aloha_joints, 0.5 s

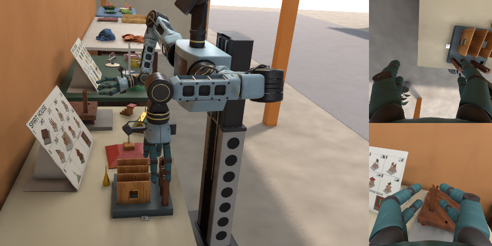R joints -15 117 -48 137 113 66 58, 417 -359 947, 98 12 -14, 14 -98 11, 33, tips 19 -25 131, 19 25 131, -19 25 131, -19 -25 131. L joints 56 116 -53 114 -75 89 -87, 303 505 1007, 0 0 -100, 0 -100 0, 112, tips 19 66 131, 19 -66 131, -19 -66 131, -19 66 131. Torso joints 666. Base. Camera 472 1317 1500, -26 -88 -40, -96 26 6
[0.976, 2.022, -0.925, 1.990, -1.303, 1.560, -1.522, 1.00, 0.019, 0.066, 0.131, 0.019, -0.066, 0.131, -0.019, -0.066, 0.131, -0.019, 0.066, 0.131, -0.261, 2.049, -0.842, 2.397, 1.972, 1.160, 1.021, 0.30, 0.019, -0.025, 0.131, 0.019, 0.025, 0.131, -0.019, 0.025, 0.131, -0.019, -0.025, 0.131, 0.666, 0.000, 0.000, 0.000]

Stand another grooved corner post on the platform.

[0.975, 2.021, -0.927, 1.990, -1.305, 1.557, -1.522, 1.00, 0.019, 0.066, 0.131, 0.019, -0.066, 0.131, -0.019, -0.066, 0.131, -0.019, 0.066, 0.131, 0.206, 1.522, -0.946, 2.299, 1.840, 0.254, 0.433, 0.30, 0.019, -0.025, 0.131, 0.019, 0.025, 0.131, -0.019, 0.025, 0.131, -0.019, -0.025, 0.131, 0.667, 0.000, 0.000, 0.000]
